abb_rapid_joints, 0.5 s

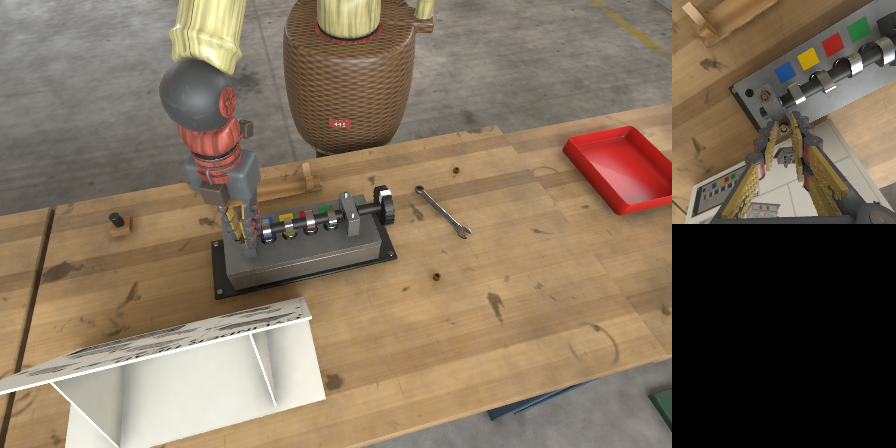R joints 10 27 28 77 0 47 -5, 671 -109 148, 1 -1 -100, 8 100 -1, 19. Torso joints 255. Base. Camera 1027 107 705, -57 -8 -82, -14 99 -1
MoveAbsJ [9.7,27.0,28.3,77.3,-0.3,46.5,-4.9], vmax, fine, tool0;
g_MoveTo 19.1;
Set_torso [255.1];
Set_base [0.0,0.0,0.0];

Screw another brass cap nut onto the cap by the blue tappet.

MoveAbsJ [9.6,27.1,28.3,77.1,-0.3,46.6,-75.2], vmax, fine, tool0;
